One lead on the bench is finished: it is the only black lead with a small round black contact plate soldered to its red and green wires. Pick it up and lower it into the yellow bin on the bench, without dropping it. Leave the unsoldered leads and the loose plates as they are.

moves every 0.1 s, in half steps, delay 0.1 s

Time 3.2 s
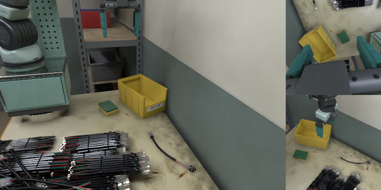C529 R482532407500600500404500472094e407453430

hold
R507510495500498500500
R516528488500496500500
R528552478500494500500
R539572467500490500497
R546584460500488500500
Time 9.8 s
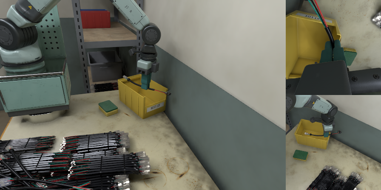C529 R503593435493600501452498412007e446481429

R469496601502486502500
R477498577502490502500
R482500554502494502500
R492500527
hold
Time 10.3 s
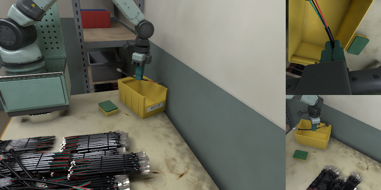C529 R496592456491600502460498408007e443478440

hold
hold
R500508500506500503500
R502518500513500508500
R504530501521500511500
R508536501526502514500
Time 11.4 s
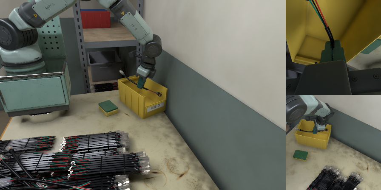C529 R498605456477593529457517411007e454495425

R511568494
R507558497496498497500
R504548499489498492500
R500536500485498492500
R498526500483498491500
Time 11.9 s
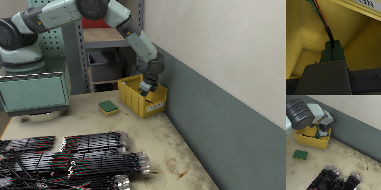C529 R501619455476592531456519412007e459508424

R500520500483496489500
R500518500483496489500
R498516500483498489500
R498514502481498491500
R498514500481498491500
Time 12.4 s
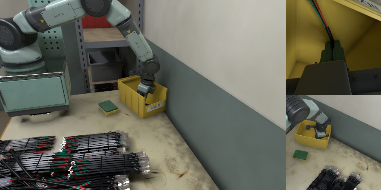C529 R501626455484597517460509409007e460506433

R500514500483498491500
R500512500485498492500
R500508500489498492500
R500504500493500495500
R500500500
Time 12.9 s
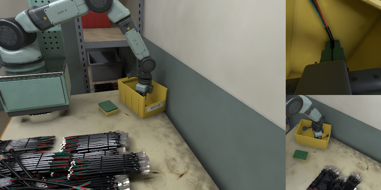C529 R500630455492600501462498408007e459504444

hold
hold
R500500500500500500517
hold
hold
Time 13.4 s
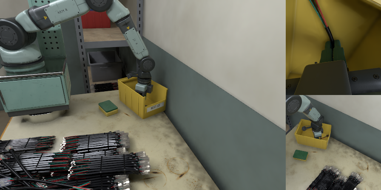C529 R500630455493600500462497408007e459504446

hold
R500498500
R500480500
R500456500
R500426500
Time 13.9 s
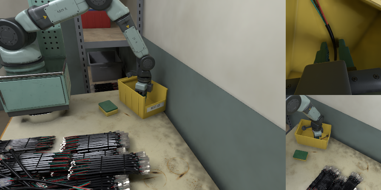C529 R500628455493600500462497408024e459503445

R500404500500500500528
R500394500501500496500
R502392500501500494540
R502394500499500492540
R502402500499500492540
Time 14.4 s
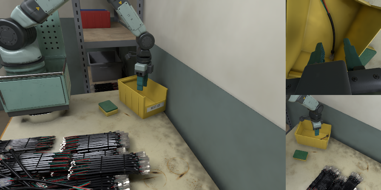C529 R500604455496600500461499408042e449485444

R502426500501500494538
R502450500
R500476500
hold
hold
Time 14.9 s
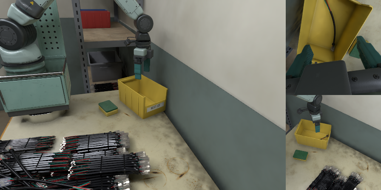C529 R501586455500600500461500408094e440474443

hold
hold
hold
R500500500
hold
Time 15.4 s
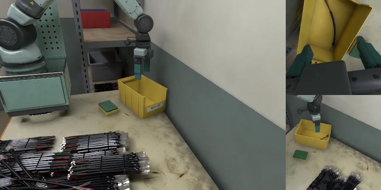C529 R501587455500600500461500408094e440474443

hold
hold
hold
hold
hold
